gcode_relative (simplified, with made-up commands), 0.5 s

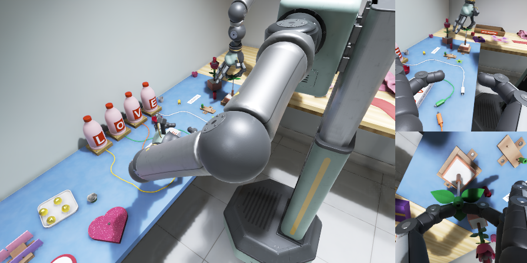R 389 -185 932, 6 -6 -100, 76 64 1, 7, tips 0 -16 129, 23 84 143, 0 8 131, -23 77 145. L 350 319 993, 13 -98 -14, -99 -14 0, 46, tips 0 33 129, 23 -96 135, 0 -31 131, -23 -103 129. Base. Camera -28 801 1492, 42 -63 -65, -85 -52 -4

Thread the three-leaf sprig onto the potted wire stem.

T1 G91 G1 X-0.5 Y-0.6 Z-7.2 A0.0 B0.0 C0.0 S0.0
